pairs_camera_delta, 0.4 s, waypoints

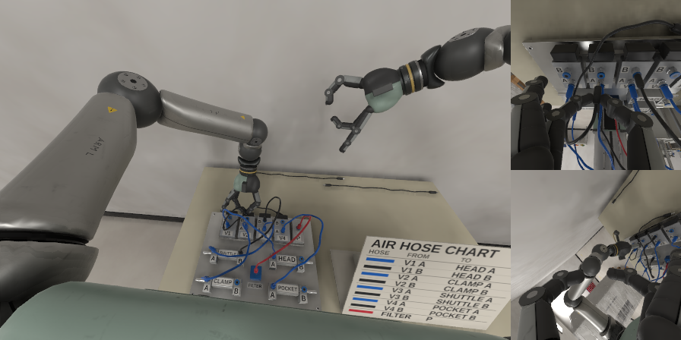R 193 -153 448, -74 20 64, 38 91 15, 30, tips 0 -25 129, 23 102 129, 0 23 131, -23 102 129. L -39 147 637, -9 92 37, 98 15 -13, 7, tips 0 14 144, 23 -78 145, 0 -10 146, -23 -78 145. Base. Head 6 49. Camera 1556, 0 -65 -76

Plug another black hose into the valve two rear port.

R: position x=+1 y=+0 z=+0 rotation rx=-0.2 ry=+0.0 rz=+0.1 grip=+1 thumb thumb_x=+0 thumb_y=+0 thumb_z=+0 index index_x=+0 index_y=+0 index_z=+0 middle middle_x=+0 middle_y=-1 middle_z=-1 ring ring_x=+0 ring_y=+0 ring_z=+0 | L: position x=+1 y=+3 z=+2 grip=-7 thumb thumb_x=+0 thumb_y=-15 thumb_z=-7 index index_x=+0 index_y=-1 index_z=-1 middle middle_x=+0 middle_y=+23 middle_z=-12 ring ring_x=+0 ring_y=+0 ring_z=+0 | base forward=+0 left=+0 turn_left=+0.0 | head pan=+0.1 tilt=-0.1
